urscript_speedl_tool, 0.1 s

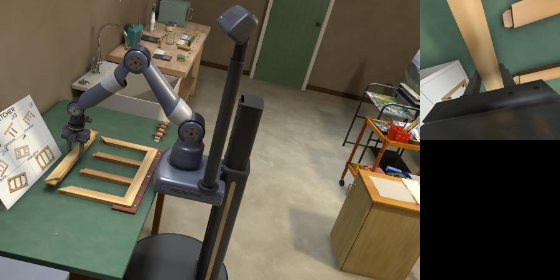R -418 950 1486, 0 100 -1, 100 0 -10, 42. Base. Camera 1002, 9 46 88, 98 -20 0

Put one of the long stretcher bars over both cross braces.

speedl(in_tool([0.000, 0.000, 0.000, 0.00, 0.00, 0.00]), a=5)
rq_move(181)
set_base([0.000, 0.000, 0.00])
